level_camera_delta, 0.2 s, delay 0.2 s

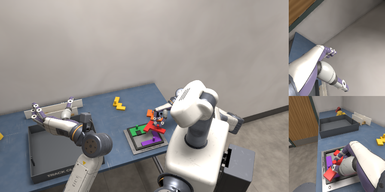R 114 1103 1038, -17 72 -68, -98 -7 17, 2, tips 16 34 125, 16 59 126, 7 44 65, -10 41 58, -22 41 52. L -282 585 637, -33 -7 94, 94 -1 33, 96, tips 15 12 123, 21 -106 124, 4 -106 125, -13 -107 122, -28 -104 102. Camera 1220, 2 65 76, 100 -3 0

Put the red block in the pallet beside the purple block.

R472501492501463502498t500507498i501492497m500500500r500500501l501500500
